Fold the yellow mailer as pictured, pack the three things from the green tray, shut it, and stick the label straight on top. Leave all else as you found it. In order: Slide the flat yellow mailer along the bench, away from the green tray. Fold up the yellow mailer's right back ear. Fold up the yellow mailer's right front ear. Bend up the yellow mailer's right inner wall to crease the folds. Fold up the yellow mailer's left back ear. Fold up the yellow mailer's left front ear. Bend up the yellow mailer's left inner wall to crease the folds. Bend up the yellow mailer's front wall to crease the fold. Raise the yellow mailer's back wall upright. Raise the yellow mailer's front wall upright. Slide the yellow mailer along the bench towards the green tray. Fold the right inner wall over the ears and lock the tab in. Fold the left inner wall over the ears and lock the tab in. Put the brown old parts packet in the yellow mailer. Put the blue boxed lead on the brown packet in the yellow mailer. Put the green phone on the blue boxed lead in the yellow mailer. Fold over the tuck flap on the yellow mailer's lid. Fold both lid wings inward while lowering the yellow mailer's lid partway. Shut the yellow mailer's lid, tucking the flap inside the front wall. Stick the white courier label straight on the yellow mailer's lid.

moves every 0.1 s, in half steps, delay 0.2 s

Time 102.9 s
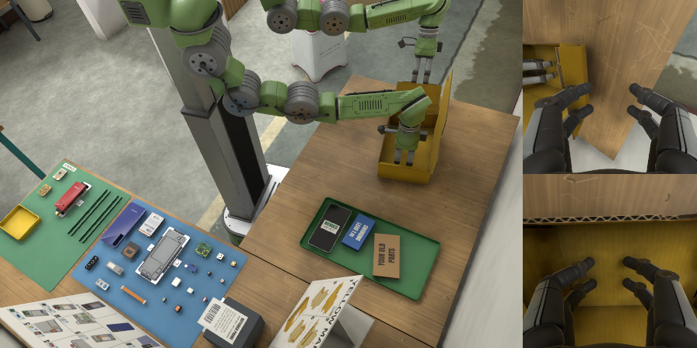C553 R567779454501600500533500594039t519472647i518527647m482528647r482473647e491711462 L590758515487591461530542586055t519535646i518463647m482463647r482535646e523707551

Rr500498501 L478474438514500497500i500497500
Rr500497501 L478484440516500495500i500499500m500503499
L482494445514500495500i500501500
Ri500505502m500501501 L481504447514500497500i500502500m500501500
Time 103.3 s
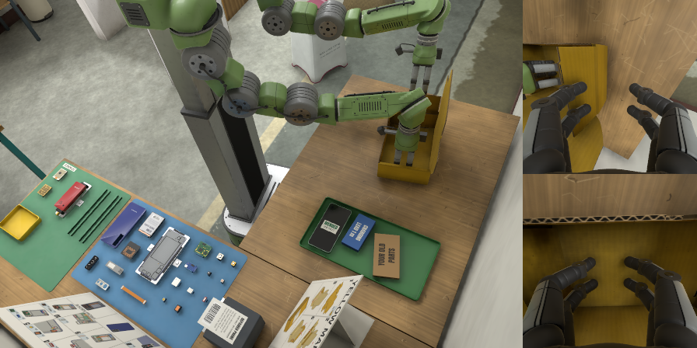C553 R567779454501600500533499594039t519473646i518528646m482529647r482473646e490711462 L585752504490595469531533589059t519535646i518459648m482463647r482535646e520705546

Rr500497501 L483518449516502497500i500502499
L487530453516502495500
L488540461514500495500i500499500
Rt499500500 L492548471514500495500
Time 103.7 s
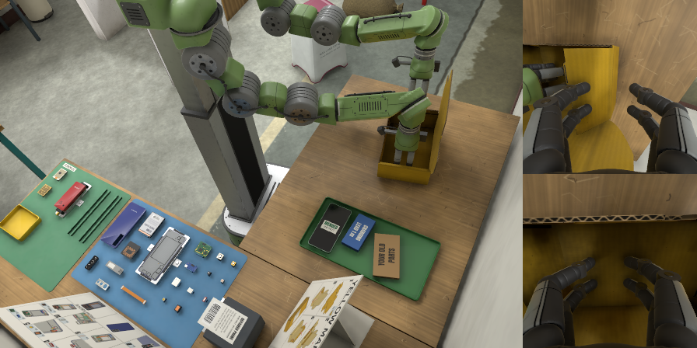C553 R567779454501600500533499594039t519472646i518528646m482528647r482473646e490711462 L581754493493598481532521592054t519535646i518465647m482465647r482535646e518704539

L495554482516500495500
L499556492516500493500
Rt500500501r500497502 L502556504516500493500i500501500
L505546510514500495500m500498500
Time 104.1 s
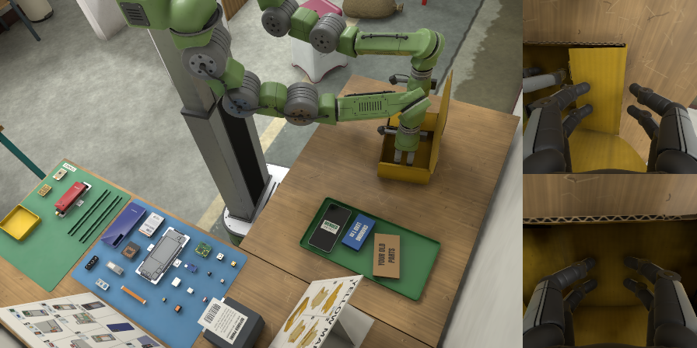C553 R567779454501600500533499594039t518472646i518528646m482528647r482472646e490711462 L580766488498600494533507594055t519535646i518464647m482466646r482535646e516708532

Ri500506502
Rm500501500 L502510502
Rr500496501
Rt500499500 L502504500i500501500
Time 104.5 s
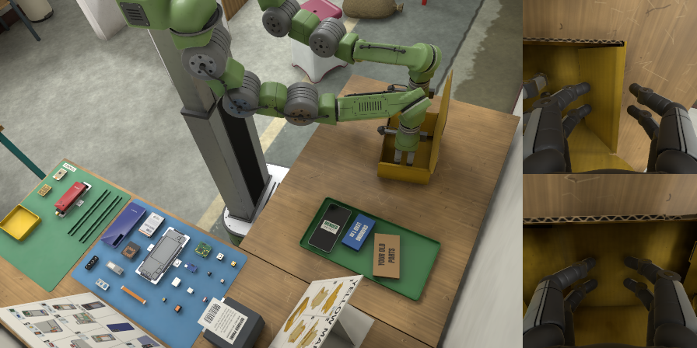C553 R567779454501600500533499594039t518473647i518528647m482528647r482473647e491711462 L580771489500600500533500594054t519535646i518464647m482464646r482535646e516710531

Rr500495501
Lt500496500i500501500r500496500
Rt500499501r500495502 L502506502498500500500t500495500i500500501
L504508502496500502500i500500501r500495500
L504508504t500495500i500501500r500496500
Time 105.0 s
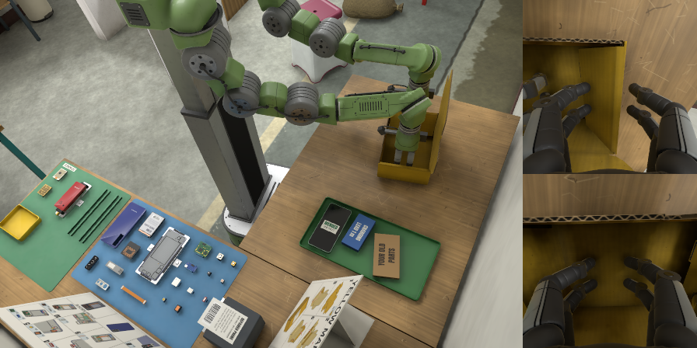C553 R567779454501600500533499594039t518472646i518528646m482528646r482472646e491711462 L580771490500600500533500594052t519533646i518465646m482464646r482534646e516710531

Rt501498501 L504508504498500502500t500495500i500501499r500496500
L504508504496500502500t500495500r500496500
L504506504496500502500t500495500r500496500
Rm500500501r500495502 L504506504496500502500t500495500i500500501r500496500
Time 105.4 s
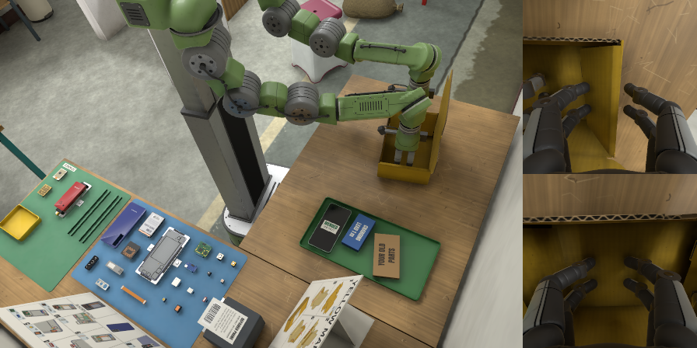C553 R567779454501600500533500594039t519472647i518528646m482528646r482472646e491711462 L581773490499600497533504594047t519526646i518464646m482464646r482529646e516711532

L502506504t500496500r500496500
Rt499498501 L502506504498500500500t500496500m500500501r500496500
L504508502496500502500t500496500r500496500
R490528499 L504508502496500502500t500496500r500496500
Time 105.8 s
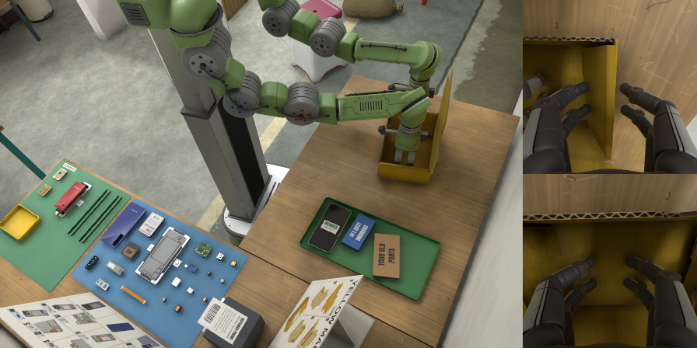C553 R568779454501600500533500594041t519472647i518529647m482528647r482471647e491711462 L581774491498600494533507594042t519521646i518462647m482463646r482524646e516711534

Ri500504502 L502508504498500502500t500496500i500501499r500496500
Rt500499500 L502506504498500502500t500496500m500501499r500496500
Ri500503502r500496501 L502506504496500502500t500496500r500496500
Rm500501500 L502506502t500496500i500501500m500500499r500496500
